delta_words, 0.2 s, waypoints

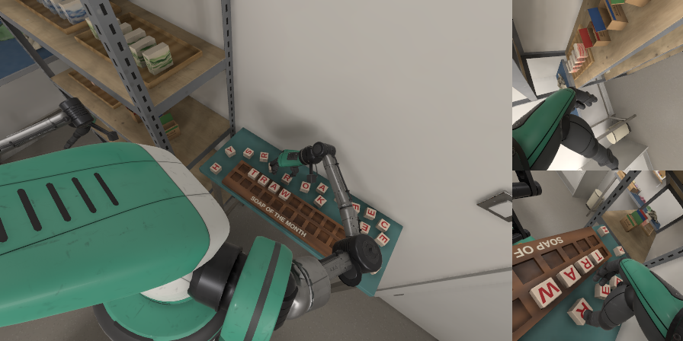R 152 807 481, 1 100 6, -96 -1 26, 52, tips 15 13 124, 24 80 126, 7 80 125, -10 40 66, -22 39 59. L -587 659 522, -69 70 -20, 1 -27 -96, 96, tips 15 12 123, 21 -106 124, 4 -106 125, -13 -107 122, -28 -104 102. Base. Camera 879, 4 85 52, 100 -5 0

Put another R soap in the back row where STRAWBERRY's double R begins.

R right 14 away 3 tipnear 2 cw 12 tipleft 1 open 1t500500500i500500500m500500500r500500500l500500500 L right 0
